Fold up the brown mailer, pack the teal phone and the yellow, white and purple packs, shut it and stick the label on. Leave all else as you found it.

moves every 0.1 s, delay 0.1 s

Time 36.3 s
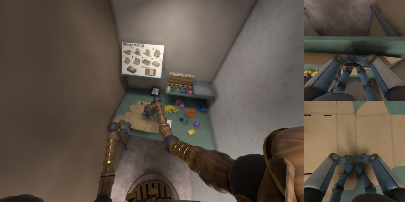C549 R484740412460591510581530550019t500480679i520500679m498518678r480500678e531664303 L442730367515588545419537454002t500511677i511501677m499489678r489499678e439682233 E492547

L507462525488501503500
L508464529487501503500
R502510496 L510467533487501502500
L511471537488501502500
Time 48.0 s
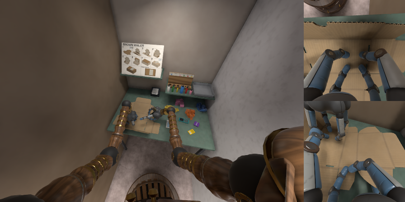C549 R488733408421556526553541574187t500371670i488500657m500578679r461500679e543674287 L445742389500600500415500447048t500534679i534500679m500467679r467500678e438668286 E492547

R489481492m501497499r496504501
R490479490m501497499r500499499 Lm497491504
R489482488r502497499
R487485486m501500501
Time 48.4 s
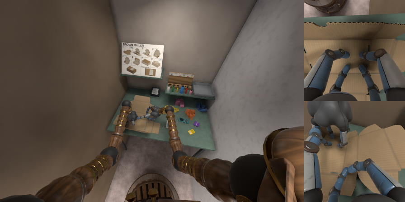C549 R484724404422556527554540574186t500371670i487500656m500576678r458503680e543676282 L445742390500600500415500447048t500534679i533499679m499467679r466500679e438668286 E492547

R486491482502498498500m501500502r501498499
R484497480505496495500m501498503 Li504498502m499491504
R484503479508494492500m501495503
R485508478510493490500m501490502
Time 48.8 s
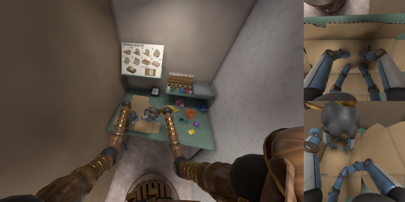C549 R479721397424559528555533577190t500371670i487500656m500581680r460500679e545678275 L445742390500600500415500447048t500534679i533499679m499467679r466501679e437668286 E492547

R489511479511492488500m500487500 Lm500491503r494499502
R492513480510492487500m499490499
R495514482509491488500m498495498 Li505498501
R498515484508490489500m497499498 Lm500491503r494499502
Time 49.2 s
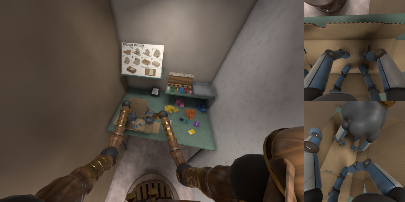C549 R475726388433567531550511586184t500371670i487500656m501574680r460500679e548681266 L445742390500600500415500447048t500533679i533499679m499466679r466500679e438668286 E492547

R499515486507490489500m496502497 Li505499502
R499515489507489490500m496503497
R498515492508489492500m497501499
R496515493508489493500m499497501 Li504500502m501491504r494499503
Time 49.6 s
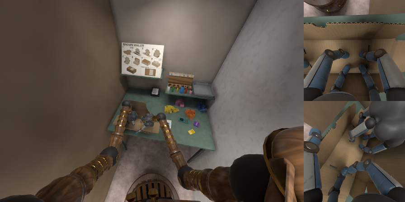C549 R476732383438573530536493593190t500371670i487500656m498581677r460500679e550681263 L445742390500600500415500447048t500533679i534499679m499466679r466500679e438668286 E492547

R497511495505492495500m502493503 Lt500502501
R498505497502496497500t500497498m505494504 Li504501502
Rt500494496m507493503
Rt500493496m508490502
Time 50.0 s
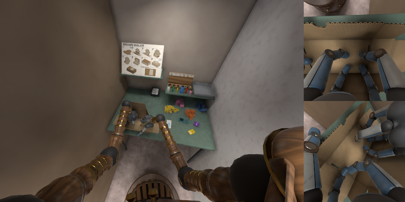C549 R475736382440574529528485595194t500369669i487500656m499582680r460500679e550681262 L445742390500600500415500447048t500534679i534499679m499467679r466500679e438668286 E492547

Rt500499500m507485500 Li504501502
Rt500506504m505486500 Lm501490503r494498502
R498501499t500509505m502488499
Rt500506502m499491499 Lm502490503
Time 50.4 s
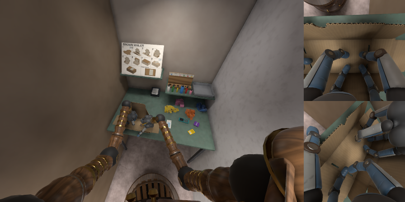C549 R475736382440574529528485595191t500368669i487500656m503578680r460500679e550681262 L445742390500600500415500447048t500534679i534499679m499466679r466500679e438668286 E492547

Rt500517508m496494499r490500500 Li504502502
Rt500520508m495495498
Rt500526509m495496498r490500500
Rt500525506r488499501
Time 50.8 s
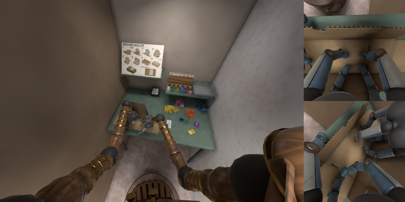C549 R475735382440574529527485595172t500388677i487500656m499579679r456501678e550681262 L445742390500600500415500447049t500534679i534499679m500466679r466500679e438668286 E492547

Rt500524504m499493499r486499502
Rt500519500m502490499r484498503
Rt500511497m505488500r483497503 Li504503503m502492504
Rt500503495m508486501 Lt500502501
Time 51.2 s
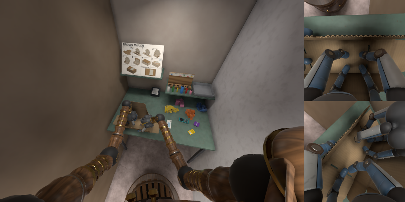C549 R474735382440574529527485595144t500416681i487500656m497579678r454500677e550681263 L446742390500600500415500447049t500534679i534499679m500465679r466500679e438668286 E492547

hold
Li504503502r495498502
hold
Lm502491503r496498502
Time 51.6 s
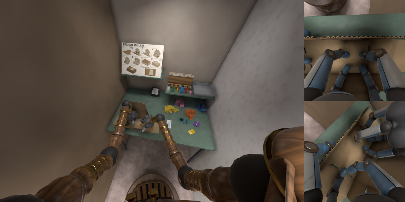C549 R475735382440574530528485595142t500415677i487500656m500577679r454499677e550681263 L445741390500600500416500446048t500534679i534500679m500466679r465500679e438668286 E492547

hold
R500503498500499500500
R500503498498501501500
R500504498496503501500 Lt500501500
R500504498495505502500 Lr497498502
R500504497495506502500 Li504503501
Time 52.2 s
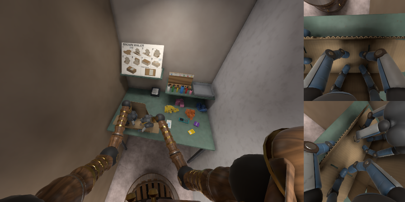C549 R475735382440574529530488594142t500415677i487500656m502576680r454501677e550681263 L445741390500600500416500446048t500534679i534500679m500466679r465500679e438668286 E492547

R500504497495506502500
R500505497495505502500
R500505497
R500505497498502501500 Li503503502
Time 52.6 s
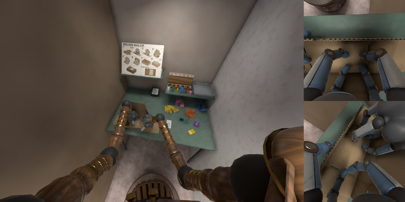C549 R475735382440575529538494592141t500415677i487500656m507575680r452503678e550681263 L445742390500600501416500446049t500534679i535500679m501466679r466500679e438668286 E492547

hold
Li502503502
L500509496t500504500i506503501m501488502r493497501
L499499495t500510500i512503501m501481501r486497501
L498486494t500515500i518503501m501477501r481498501
